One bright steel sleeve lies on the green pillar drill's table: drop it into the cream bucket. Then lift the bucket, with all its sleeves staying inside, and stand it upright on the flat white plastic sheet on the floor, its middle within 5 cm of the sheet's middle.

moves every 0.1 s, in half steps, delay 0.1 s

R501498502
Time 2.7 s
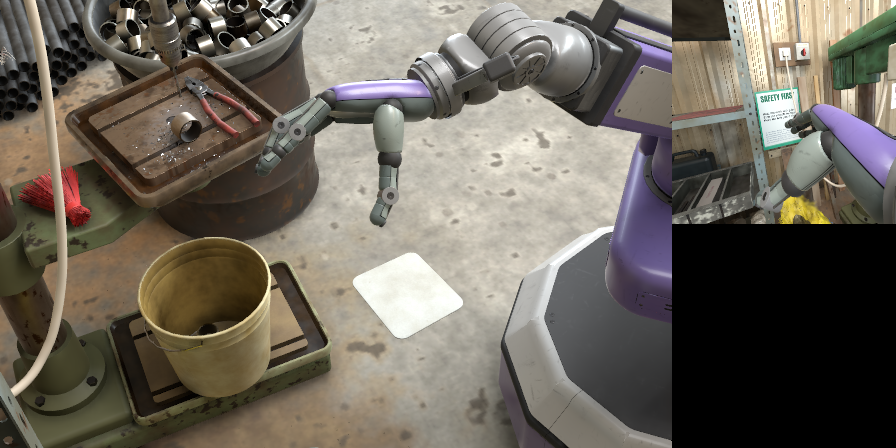C545 R488639403456554428411460523093t515490622i521603619m504605623r487605619l472601598e551640447

Rm500499500
Ri498500500m500485501r500493502l500498501
Ri496500500m500461494r500464501l501481507
Ri495500500m501442477r501442485l504457503
Rm502448466r503438464l509439482
Rm502469470r504460461l509451468
Ri499500500m501488483r503483471l507473470
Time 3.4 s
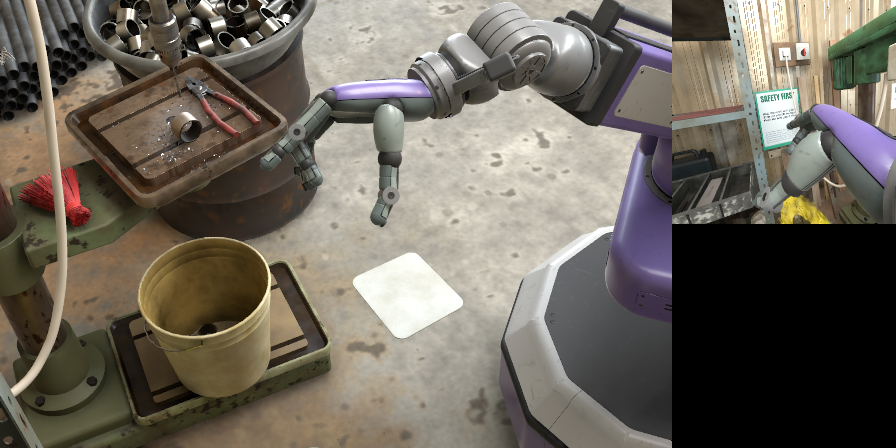C545 R488639403456554428411460523068t515490622i516603619m505543599r490541600l477548596e551640447

Rm501497493l503492483
Rm500499497r500499494
R492502513500502497500t500504500i500497501r500499497l501499497
R478508531504506492500t500508500i500494502
R464516555506510485500t500510500i499491503
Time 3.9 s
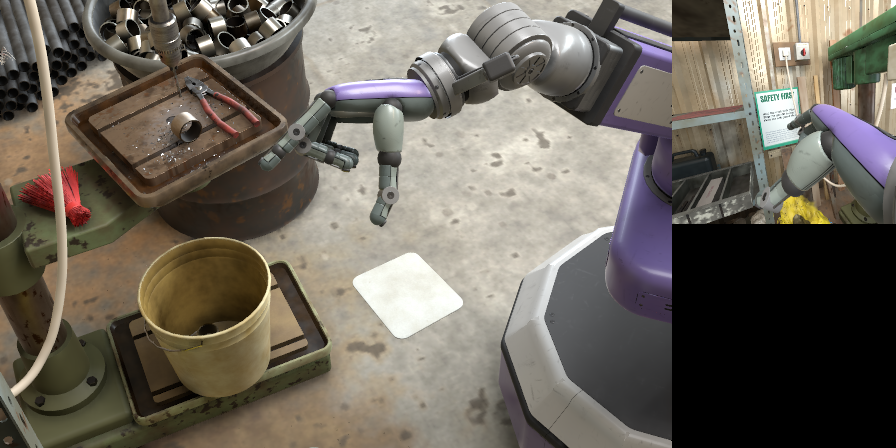C545 R487640404456555429411461524062t515492622i516602619m506537587r491532579l481532571e550639448

R452522576507514480500t500511499i499490502
R445530594506516478500t500510496i499490497
R446536601507518480500t500508499i500493501r500500499
R452540603508518481500t501521500i502479502m500498497r500499496l502500497
R456542605507518482500t500498502i500499498m501500500r500501500l501500500
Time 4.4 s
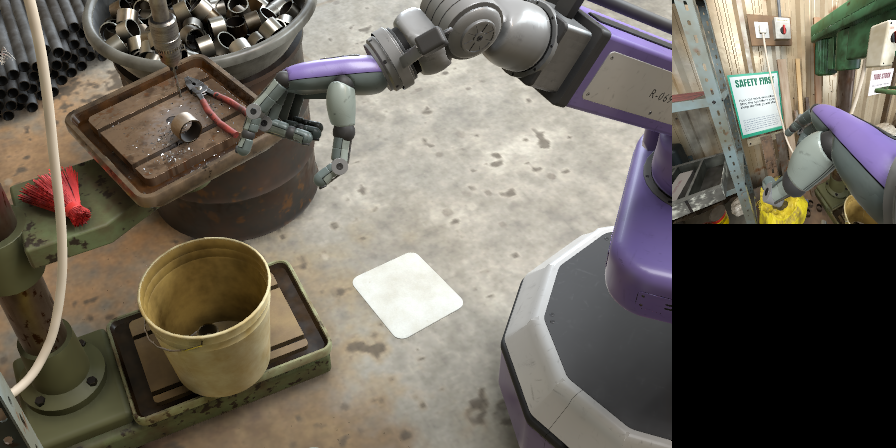C545 R475647425458566437409474533040t515507620i515588621m506536587r491531578l481532571e540638460

R460544607505516484500t500499497i500501496m500500501r500500501
R465546606505516486500t500505499i500495499m500500499r500500499l501500500
R470546607506516488500t500495499i500505498m500500501r500500501l500501501
R473548608504518489500t500500499i500500499r500500499
R476550608504518489500t501508499i501491497m500499498r500499497l501500498
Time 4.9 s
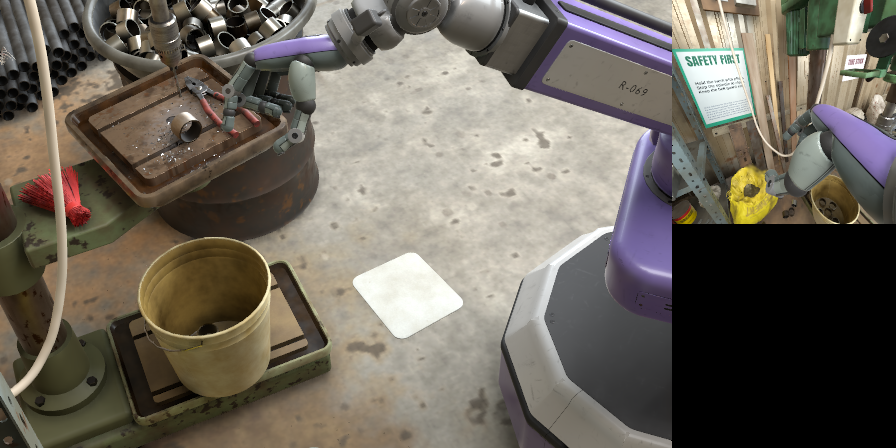C545 R466659451459573445412484544032t515512621i515582620m506536586r491531578l482532570e532643476

R476552608503518490500t501524497i502477496m500498496r500499496l502499496
R479552608503516490500t499495497i499506498m500501501r500500501l501500501
R480554607503516490500t499493502i499507501m500501501r500500501l500500502
R483554608503518490500t500498501i500501500m500500498r500500497l501500499
R484554609503518490500t500492498i500508500m500501501r500500501l500501502
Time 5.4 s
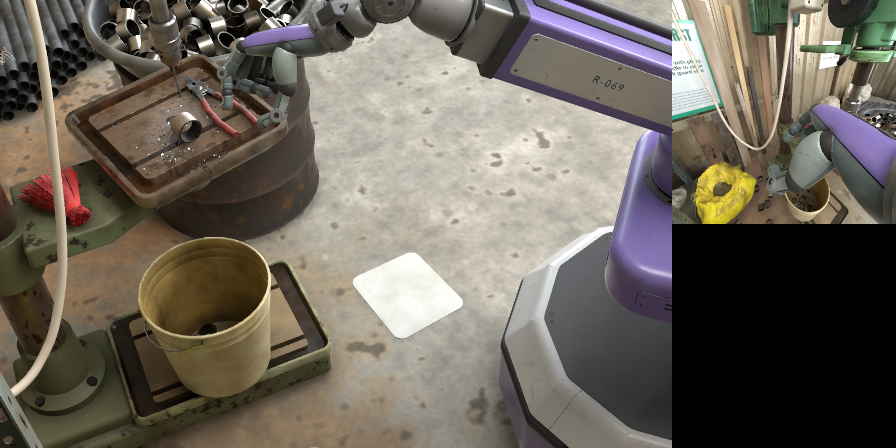C545 R460673478459577452417490555029t515515620i515580618m506536586r492531577l482532569e527651492

R486552608501518492500t500497500i500502499m500500501r500500501l501501501
R484554609501518492500t500503500i500497499m500499498r500499498l501500499
R482554606501518492500t501514501i501485498m500498496l502499496
R480554607503516490500t501512500i501489499m500498496r500499496
R476554605503516490500t501505499i501496499m500498496r500499496l502499496
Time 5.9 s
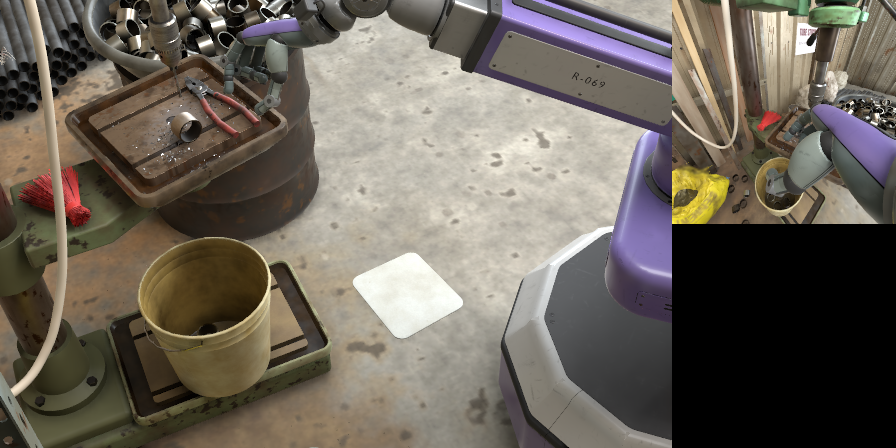C545 R456687505458581458426496567016t516522621i516571617m507534582r492530575l483531566e522659508

R472554606503516490500i500501500m500499496r500499496l501499496
R465552604502516493500t500498500i500502500m500499496r500499496
R456550601502514493500m500499496r500499496l501500496
R444548595505512494500m500499496r500499496
R434546585505510494500t500499500m500499496r500499496l501500497
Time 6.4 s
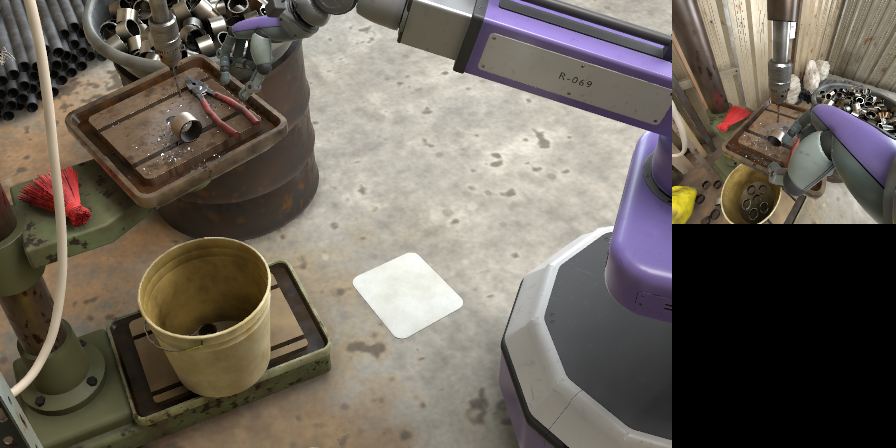C545 R447700531460584464434501575014t516523620i516571616m507532577r492529570l484530561e510667525

R434538569506508495500i500501500m500499496r500499496l500500498
R438528551m500500497r500500496
R457514530m500500497l500501499
R480506513l500501499
Rt500499500m500501498r500501498
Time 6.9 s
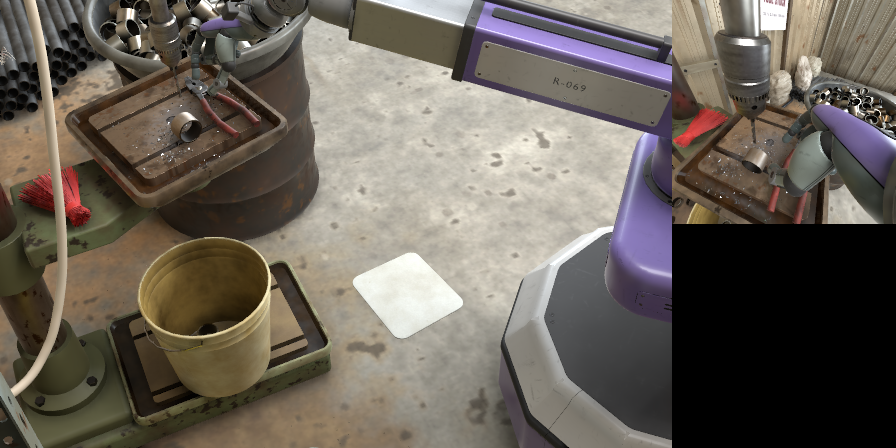C545 R433708544461586468437500578014t516523620i516572616m507532571r492528565l483531557e496671533

Rr500501498
hold
Rr499500498
hold
R503496500
R503494500
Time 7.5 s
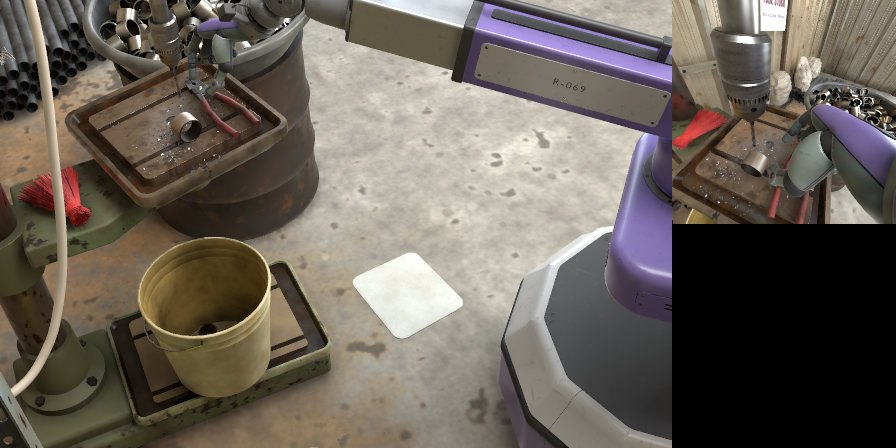C545 R433708544461586468437500578016t516522620i516572616m507533570r492529564l483531556e496671533

hold
hold
hold
R492518493502500499500i500501501r500500499
R484536485t499495501i499505503m500500505r500500503l501499504
R478544481t499487502i499513506m500502509r500502510l501499507
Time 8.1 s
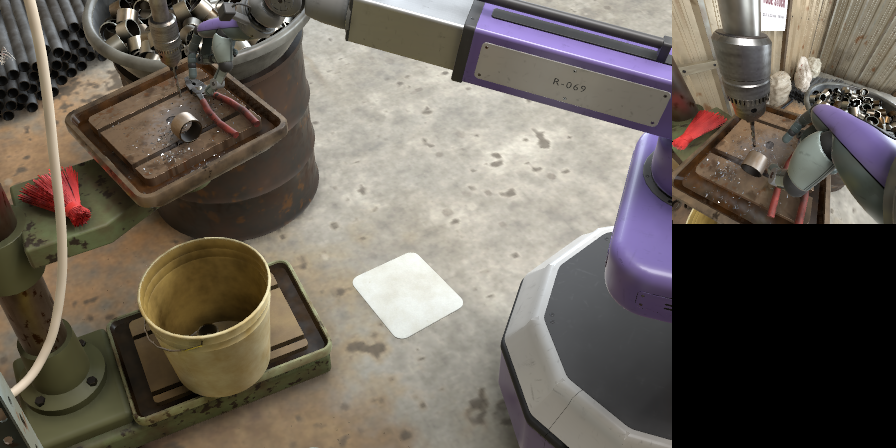C545 R432710543461587469437500578016t516522620i516573617m507533570r492529564l483531556e495674532

R481540482t499483502i499516505m500502513r500501509l499501509
R489524488i500510502m500503509l499502511
Rt500493500i500507500m500502508r499501503
Rm500502505r499501503
Rr499501503
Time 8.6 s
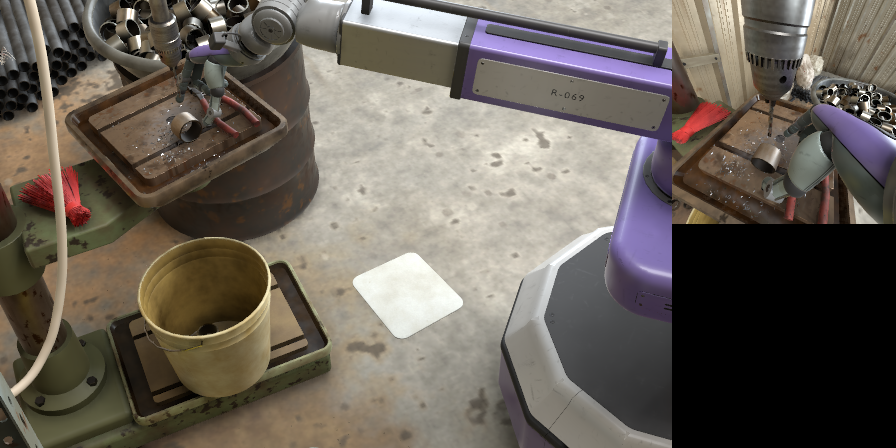C545 R429717540461587469437500578043t515505622i515590622m507536584r492530575l482532569e492678530

Rr500501502l501501502
R499504498t500502497i500497497
R495516494t500505492i500495494
R492526489i500495493
R490526490t500503494i500496493
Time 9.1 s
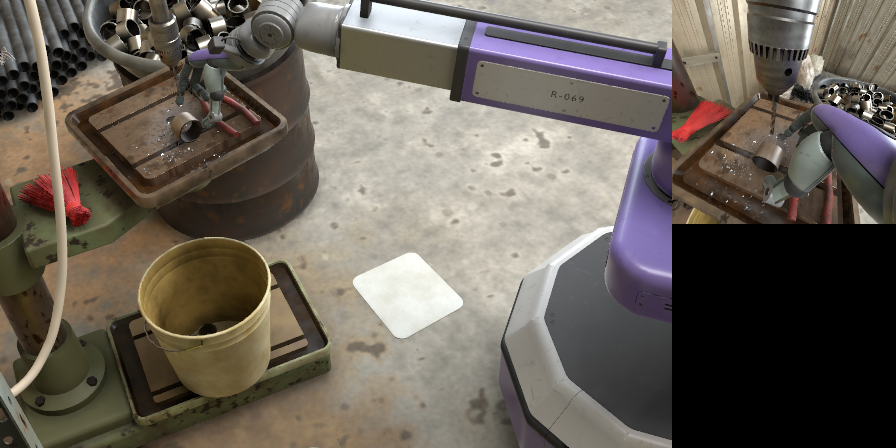C545 R428720539461587469437500578038t515509616i515586617m507537587r491531578l482533571e491681529

R491524492t500504494i500496493
R491522492t500506493i500496493
R494516492t501506494i501496493
Rt501505496i501496495
R500500500t501504498i501495497
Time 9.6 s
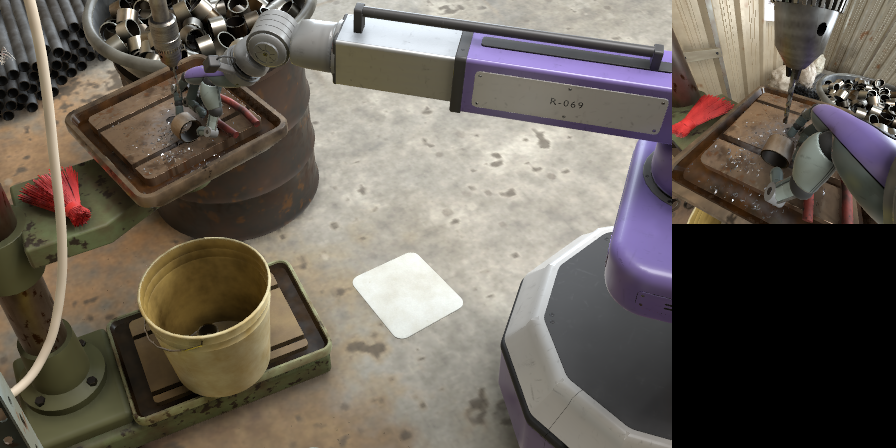C545 R426725537461587469437500578027t516516607i516580607m507537587r491531578l482533571e490685527

R500498500t501505498
R500500500t500504498i500496499
Rt500504498i500496499
R500500500t501504499i501495500
Rt501504499i501495500
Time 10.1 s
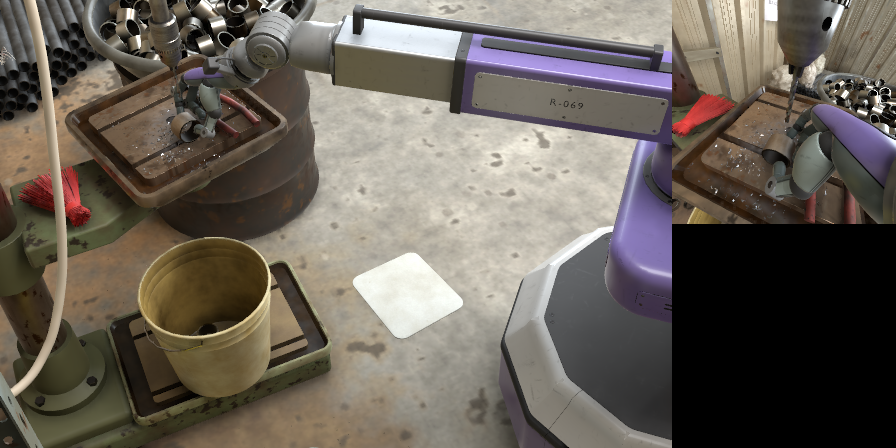C545 R425726537461587469437500578018t517522605i517574605m507537587r491531578l482533571e489685527

Rt501504499i501495500
R500498500i500495500
Rt500503500i500495500
Ri500495499
Rt500503500i501495499
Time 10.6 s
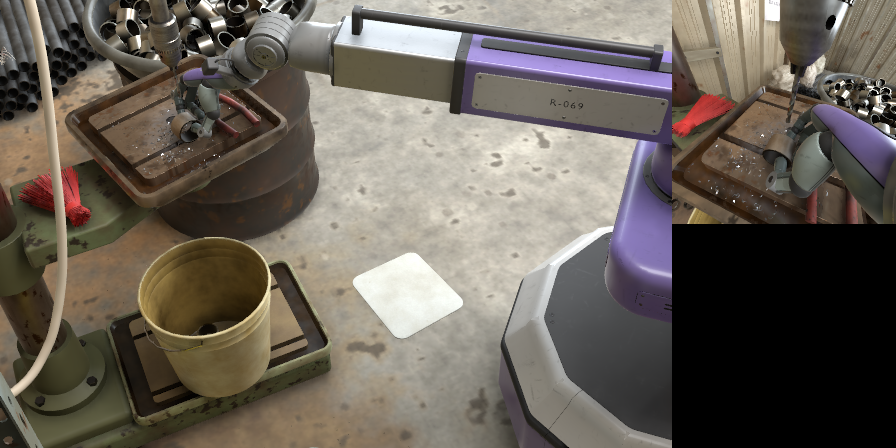C545 R425726537461587469437500578009t517527604i518566605m507537587r491531578l482533571e489685527

Rt500503500i501495499
Rt500503500i501495500
Rt500503500i500496499
Rt500503500i500495499
Rt500504500i501495499
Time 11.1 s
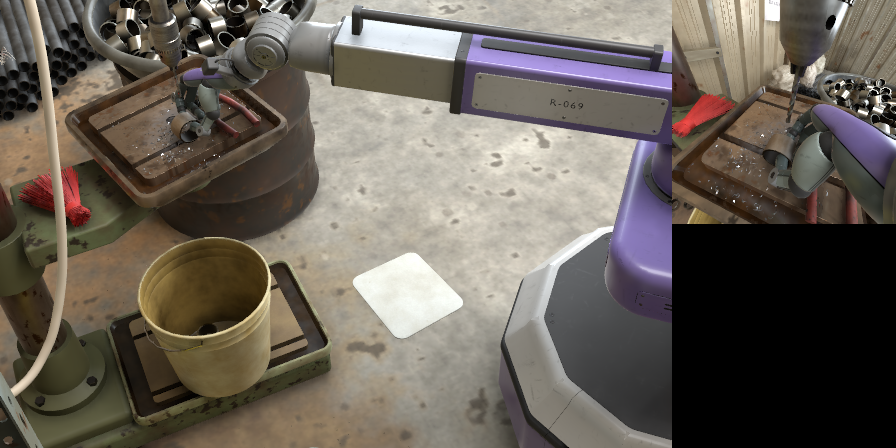C545 R425726537461587469437500578001t517532604i519559604m507537587r491531578l482533571e489685527

Rt500504500
Rt500504500i501495499
Rt500504500
Rt500504500
Rt500504500i500501500
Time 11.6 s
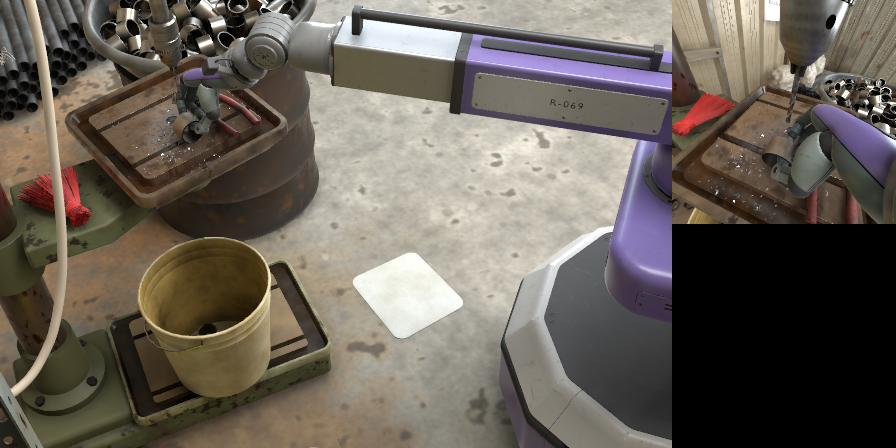C545 R425726537461587469437500578000t517537605i520553603m507536586r491531578l482533571e489686527

R503496500t500504499
R514486509t500504499
R524474519t500504499
R536462528i500499499
R541458524
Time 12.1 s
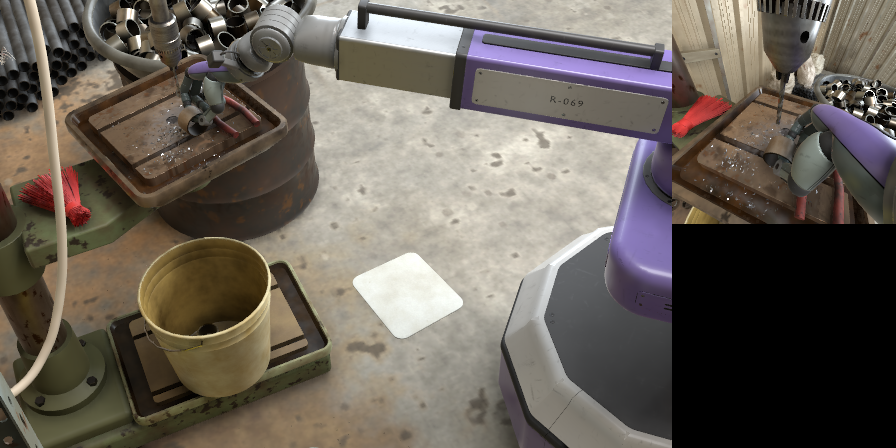C545 R429722540461587469437500578000t517541605i520555604m507536586r491531578l482533571e493682529

R548462504507494500500
R551470474517488500500t500502499
R548482444524482499500
R540494423530478500500t500499499
R531502414530476500500t501502497i501496497m500499499r500499498l501499498
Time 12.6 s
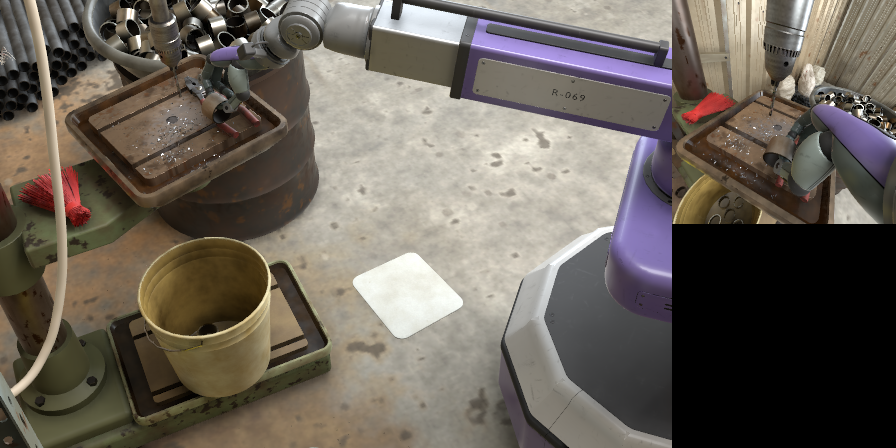C545 R440716533464591478429489570000t517541605i520555603m507536586r491532578l482533571e504679521

R526508411530476500500t501505496i501493496m500498496r500499496l501499496
R522512413529476498500t501506496i501493496m500498496l502499496
R518516411530476500500m500498496r500499496l502499496
R515518414529474498500t501506497m500498496r500499496l502500496
R514522412527474500500i501495497m500499496r500499496l501499496
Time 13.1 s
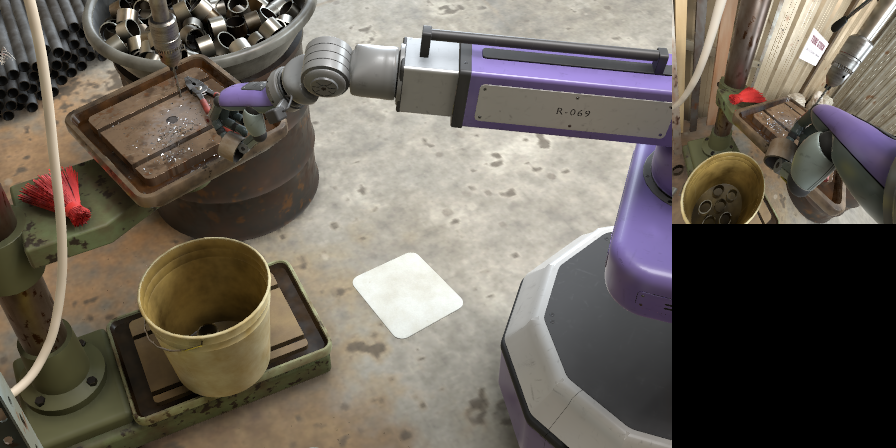C545 R445720511467594496417473548000t518542603i520552602m507533581r492530574l483531565e512683501

R512524416527476500500t501506496m500499496r500499496l501499496
R511524424524478499500m500499496r500499496l501499496
R507520440519482498500m500499496r500499496
R506514458513486500500m500499496r500499496l500500498
R503508478507492500500m500499496r500499496
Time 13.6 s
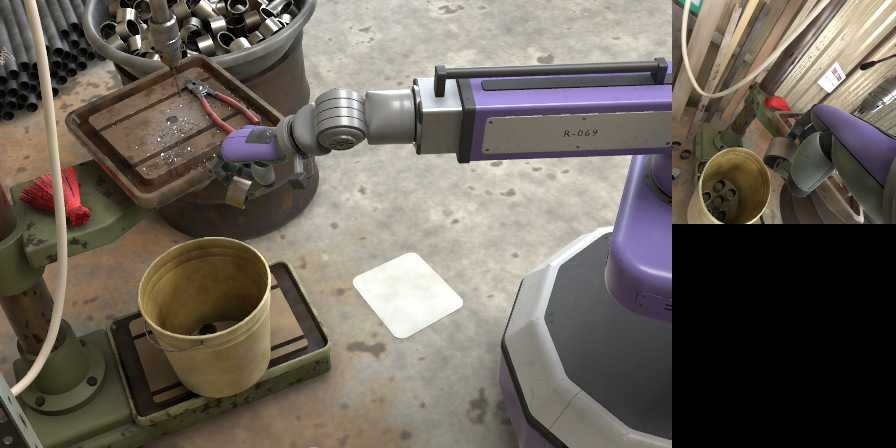C545 R447726495467594509410466528000t518542603i520552602m507532575r492529568l484530559e515689488

Rm500500497r500500496l500501499
R502498499m500500497l500501499
Rm500501498r500500497l500501499
Rr500500497
R501500502
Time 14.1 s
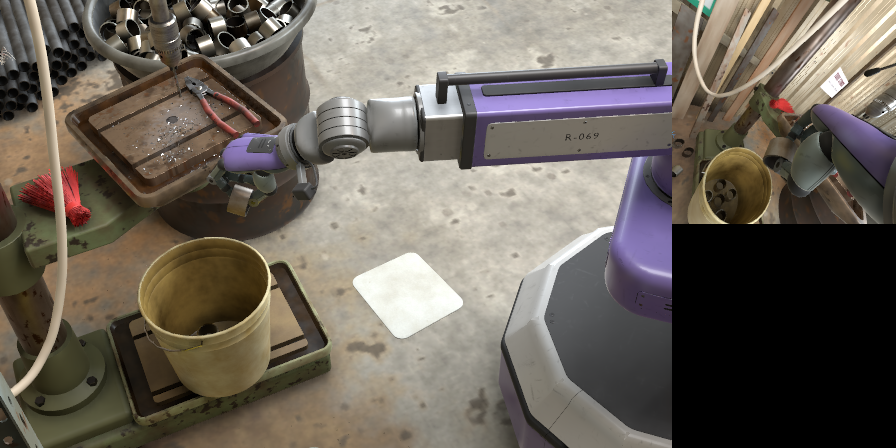C545 R448726493468594509409466526000t518542603i520552602m507532570r492528565l483531557e515689487

R501508502m500500499l501500500e501510502
R501520502e500522500
R501532502e500534500
R501542502e500544500
R501552502e500554500
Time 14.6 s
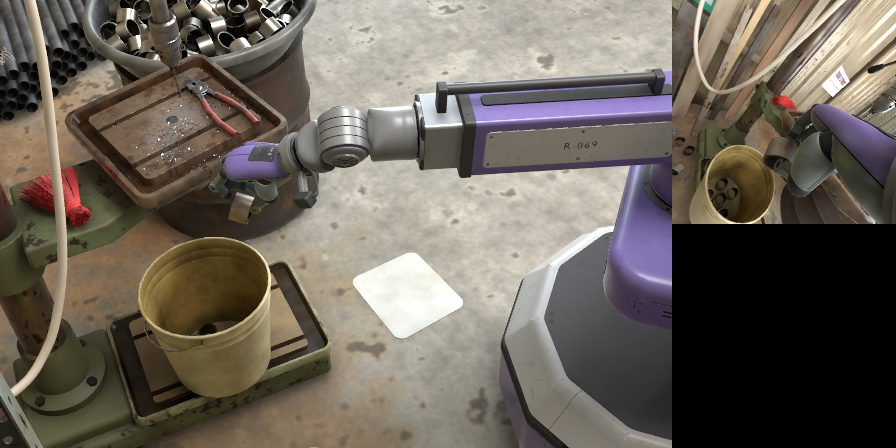C545 R448733494468594509409466526000t518542603i520552602m507532570r492528564l483531556e515696487

R500556500e500556500
R500550500e500550500
R502542499e500544500
R503540500e503542500
R503538500e501542502
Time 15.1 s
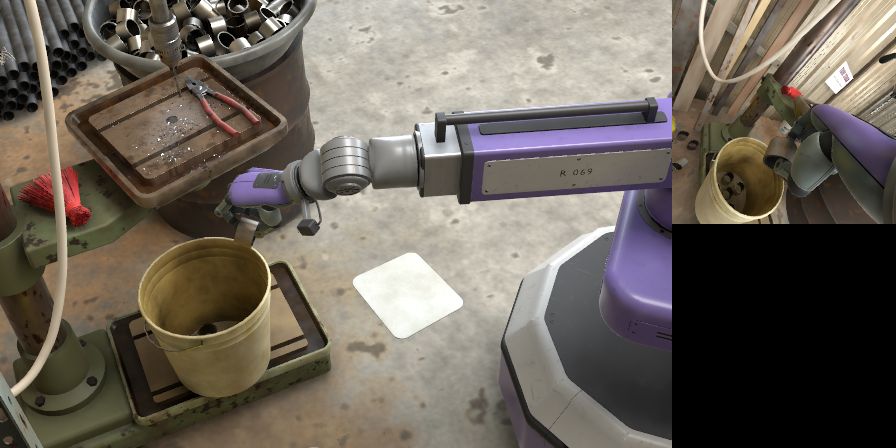C545 R448745494468594509409466526000t518542603i520552602m507532570r492528564l483531556e515708487

R501544502e500546500
R501548502e500550500
R500546500e500548500
R500544500e500546500
R500542500e500544500
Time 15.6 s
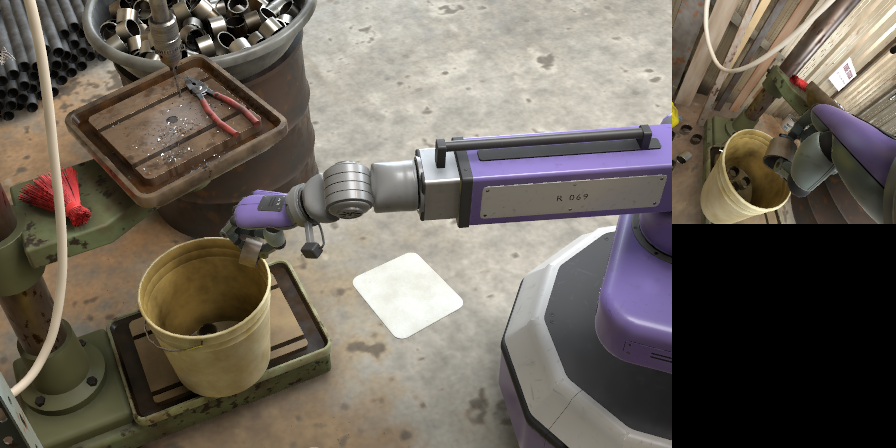C545 R448757494468594509409466526000t518542603i520552602m507532570r492528564l483531556e515720487

R501542502e501544502
R501544502e501546502
R501544502e500546500
R500542500e500544500
R502538499e500542500
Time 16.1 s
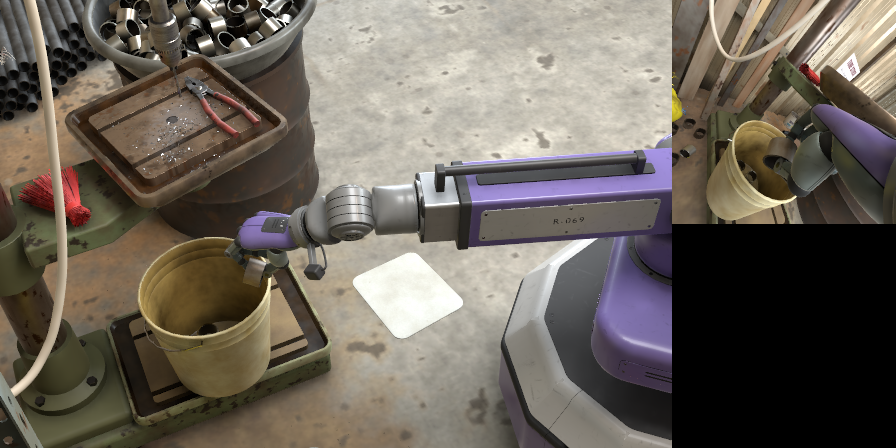C545 R448768494468594509409466526000t518542603i520552602m507532570r492528564l483531556e515731487

R502532499e500538500
R501522502e503526500
R501510502
hold
hold
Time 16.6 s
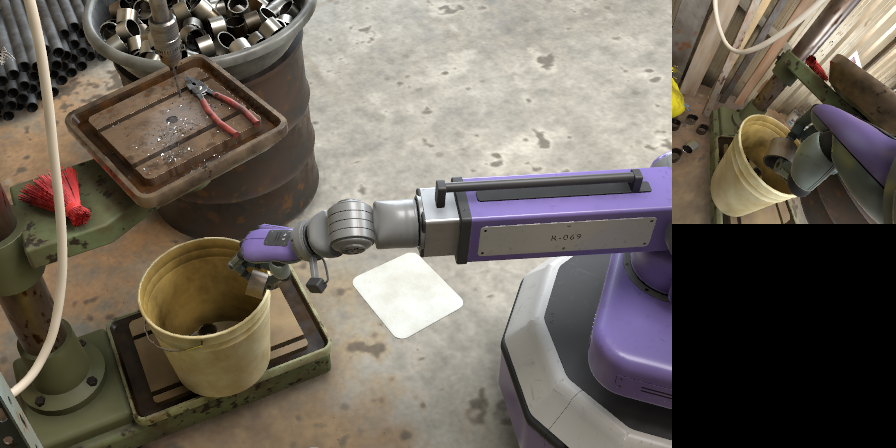C545 R448773494468594509409466526000t518542603i520552602m507532570r492528564l483531556e515736487

R500500500
hold
hold
R488504511500494500500
R474510522499486498500
R455520536498474497500
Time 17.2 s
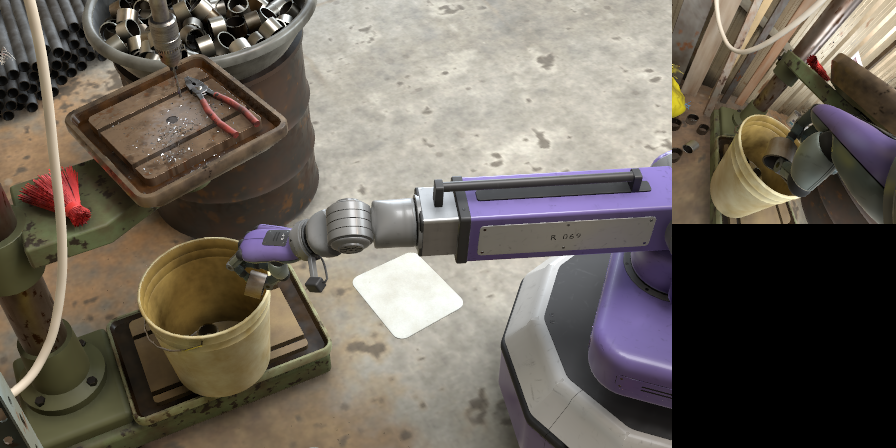C545 R445775495468594508408467522000t518542603i520552602m507532570r492528564l483531556e513737490

R442528546498468497500
R432538553500464500500
R432544556501462502500
R436548555500462503500
R443550550498466504500
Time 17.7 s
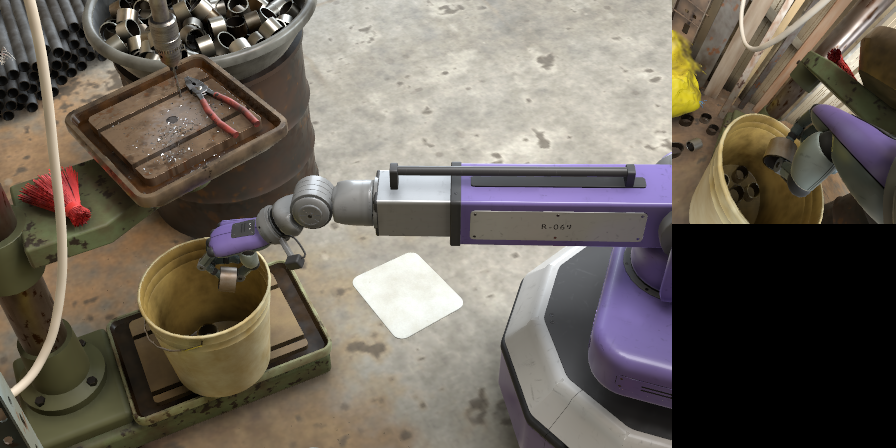C545 R430785507468595498405468494000t518542603i520552602m507532570r492528564l483531556e497745510

R454540539498472504500
R468530527499480506500
R485514514
R496504505
hold
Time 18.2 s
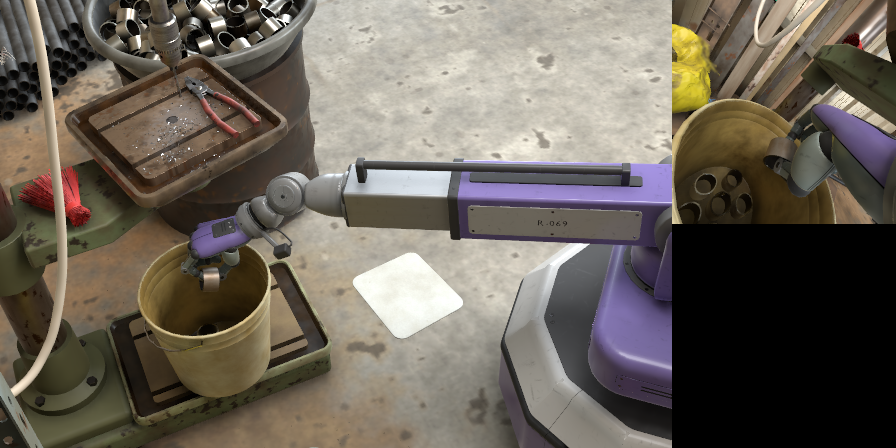C545 R423791513466594493408466480000t518542603i520552602m507532570r492528564l483531556e489752520

hold
hold
R500498500t501505498i501496499m500500501l500500501
Rt501497507i498507511m499501508r499500505l500500502
Rt501478517i497528519m498515536r498506531l500500515
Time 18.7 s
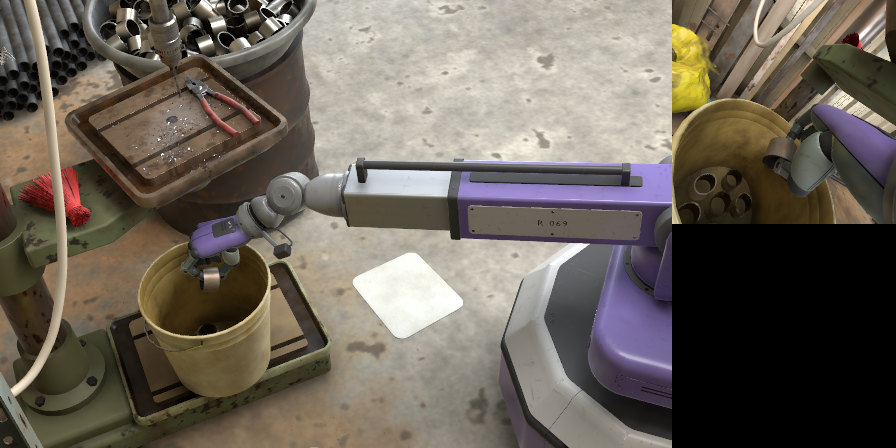C545 R423791513466594493408465481000t518541605i520553605m507532571r492528565l483531557e489752520

Rt497459518i499543516m497553552r495536555l497516540
Rt497458512i500541507m498563543r495567550l490548546
Rt495469503i502526499r497566527l490566528
Rt501484499i503511498m500524502r500547503l494553506
Rt502492499i503505499m500515499r501516498l496530493
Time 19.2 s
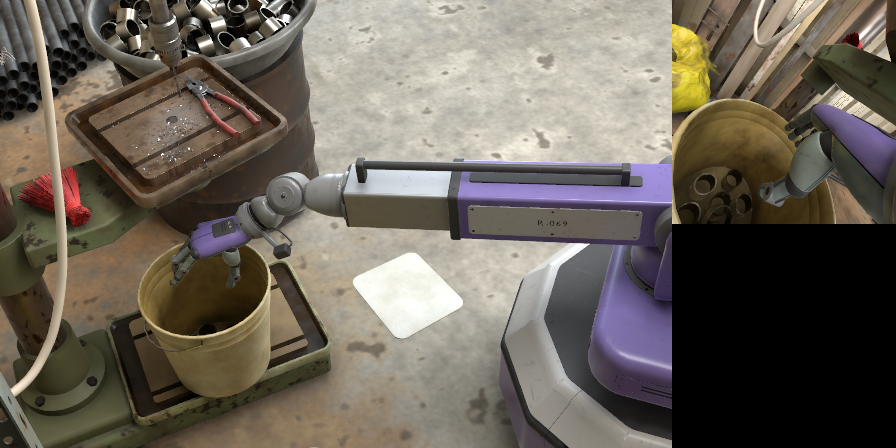C545 R423791513466594493408465481090t514494622i520601620m504595624r487597622l473589604e489752520

Rt501496500r500509497
Rt499498500l499506497
Ri500501500
R508490501500496500500t499504500i500497501m500497500r500498500l500499501
R521476504500494500500t500505500i500496502m500495500r500494500l500497502
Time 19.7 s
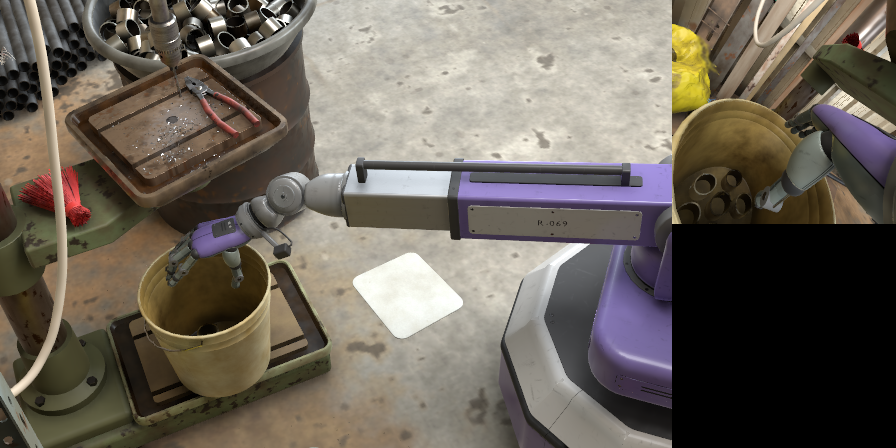C545 R423791513466594493408466480093t515491622i522603619m504604623r487605619l472601599e489751521

R534460509500490500500
R549452516499486498500t500504500i500496501m500496500r500495500l500498501
R564458525499480498500t500504500i499496501m500496500r500495500l500497502
R575476536500476500500t500504500m500496500r500495500
R577504540500476500500t500504500m500496500r500495500
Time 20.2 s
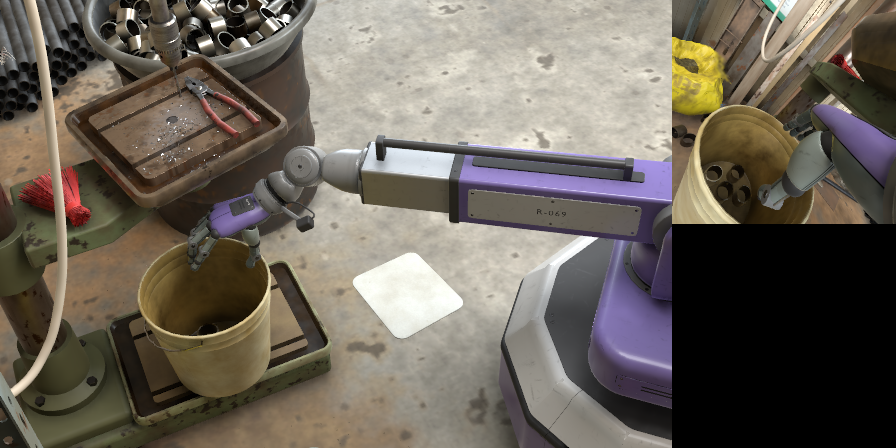C545 R436782517468594488412466468084t515498622i521596621m504597623r487596619l472596601e499744529

R571530534499480498500t500504500m500496500r500495500l501497501
R557550522499484498500t500504500i500499501m500496500r500495500l501496502
R536564505t500504500m500496500r500495500l500497501
R520568493t500504500i500498501m500496500r500495500
R512566489i500496501m500496500r500495500l500497501
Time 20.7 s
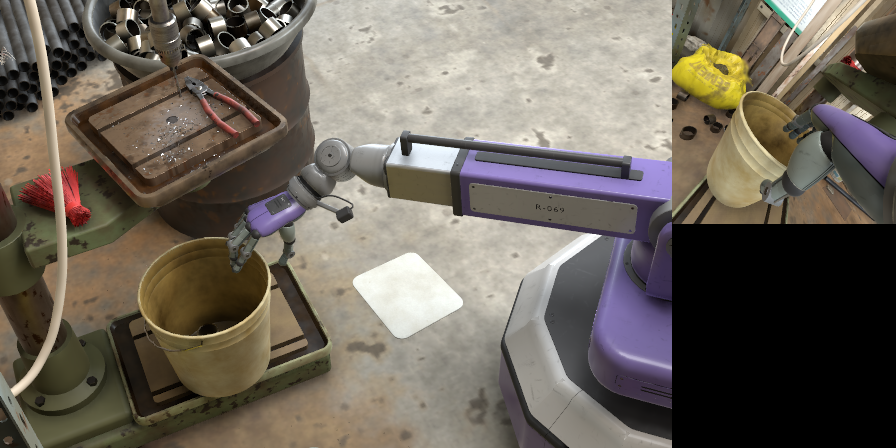C545 R448794521469594485416466458075t515503622i521595622m504591623r488588619l472592603e508754535

R508556491t500503500i500495501m500496500r500495500l500496501
R505542496t500503500i500495501m500495500r500495500
R502528499t500503500i500495501m500495500r500495500l500499500
Rt500503500i500495501m500495500r500495500l500502500
Rt500503500i500495500m500495500r500495500l500503499
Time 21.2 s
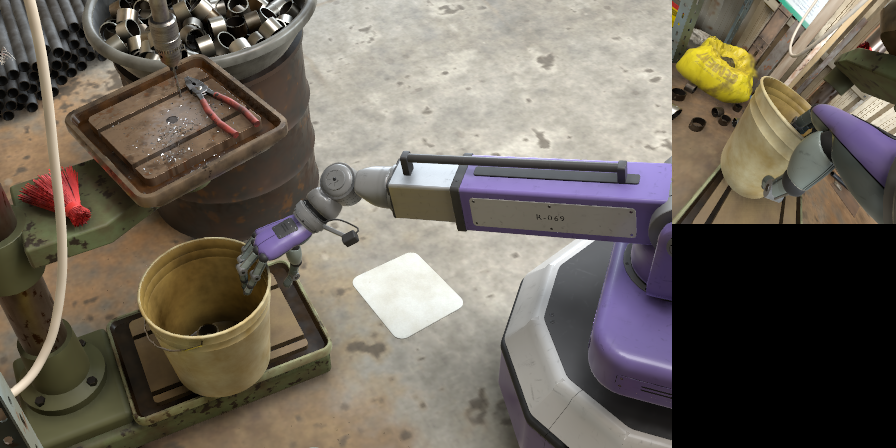C545 R449804520470594484416466458063t515508622i521587623m504584623r488581619l472589604e509762534

Rt500503500m500495500r500495500l500502500
Rt499504500m500495500r500495500l500498501
Rt499504500i500496500m500494500r500495500l500496501
Rt500504500i500494500m500494500r500495500l500496501
Rt500504500m500494500r500495500l501497501
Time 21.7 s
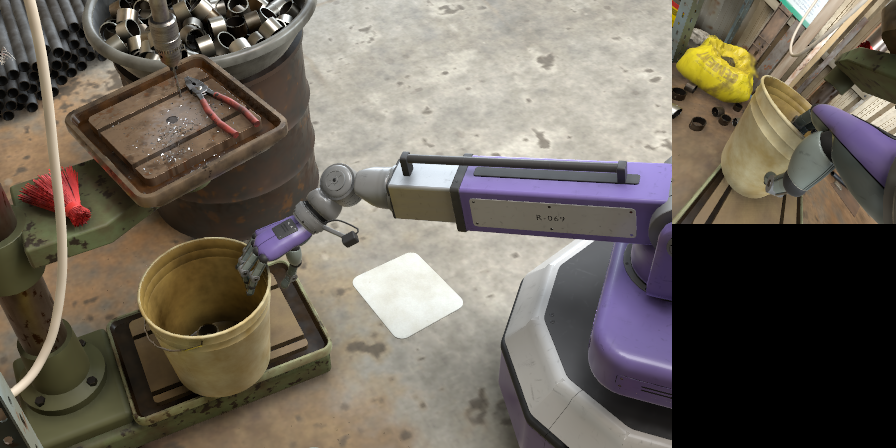C545 R449804520470594485416466458051t515513622i521581623m504576623r488573619l472587605e509762534

Ri500495500m500494500r500495500l500501500
Rt500503500i500495500m500494500r500495500l500501500
Rt500503500i501495500m500494500r500495500l500498501
Rt500504500i501495500m500494500r500495500l500496501
Rt500504500i500495500m500494500r500495500l500496501
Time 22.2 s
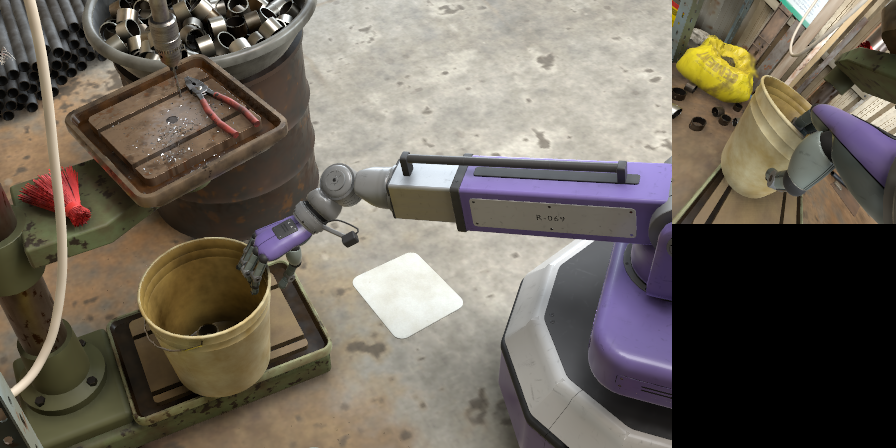C545 R449804520470594485416466458037t515518622i521573623m504567623r488565619l472585605e509762534

Rt500505500i500495500m500494500r500495500l500496501
Rt500505500i500495500m500494500r500495500l500499500
Rt500506500i500495500m500494500r500495500l500499500
Rt500506500i500495500m500494500r500495500l500499500
Rt500506500i500495500m500494500r500495500l500501500
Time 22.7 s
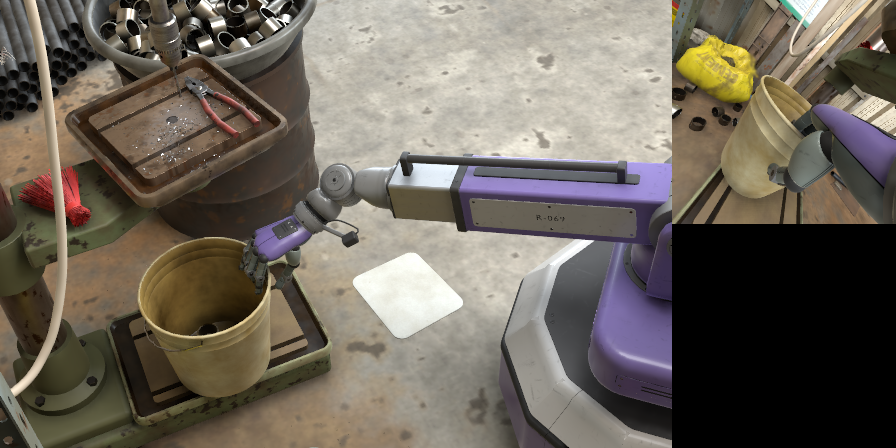C545 R449804520470594485416466458022t515525622i521566623m504558623r488558620l472582606e509762534

Rt500506499i500495499m500494499r500495500l500499501
Rt500506499i500495499m500499499r500497500l501495501
Rt500505500r500500499l501498501
Rt500504500i500499500l501496501
Rt500504500
